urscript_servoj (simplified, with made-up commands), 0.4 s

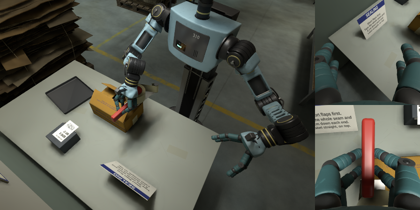R joints 43 11 -46 105 21 -102 132, 531 -30 254, 49 8 -87, 16 -99 0, 15, tips 19 -14 130, 19 17 130, -19 16 131, -19 -16 130. L joints -14 47 47 114 89 -88 54, 432 430 334, 62 -44 -65, -57 -82 1, 112, tips 19 66 131, 19 -66 131, -19 -65 131, -19 66 131. Torso joints 757. Base. Camera 779 401 914, -46 -40 -79, -70 72 4
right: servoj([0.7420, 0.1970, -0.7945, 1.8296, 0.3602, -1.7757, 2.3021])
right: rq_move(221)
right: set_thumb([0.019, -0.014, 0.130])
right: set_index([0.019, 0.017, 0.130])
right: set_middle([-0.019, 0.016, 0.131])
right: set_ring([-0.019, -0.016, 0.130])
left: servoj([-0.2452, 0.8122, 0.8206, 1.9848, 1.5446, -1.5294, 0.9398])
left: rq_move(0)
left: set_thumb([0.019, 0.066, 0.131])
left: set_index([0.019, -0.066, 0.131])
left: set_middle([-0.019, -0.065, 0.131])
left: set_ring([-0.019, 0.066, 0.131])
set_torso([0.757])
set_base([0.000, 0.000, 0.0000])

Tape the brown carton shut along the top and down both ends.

right: servoj([0.7826, 0.1792, -0.7692, 1.8406, 0.3832, -1.8372, 2.2946])
right: rq_move(254)
right: set_thumb([0.019, 0.012, 0.116])
right: set_index([0.019, -0.023, 0.103])
right: set_middle([-0.019, -0.026, 0.100])
right: set_ring([-0.019, 0.024, 0.103])
left: servoj([-0.2406, 0.8098, 0.7844, 2.0368, 1.5357, -1.5114, 0.9822])
left: rq_move(15)
left: set_thumb([0.019, 0.061, 0.131])
left: set_index([0.019, -0.060, 0.131])
left: set_middle([-0.019, -0.061, 0.131])
left: set_ring([-0.019, 0.061, 0.131])
set_base([0.000, 0.000, -0.0005])
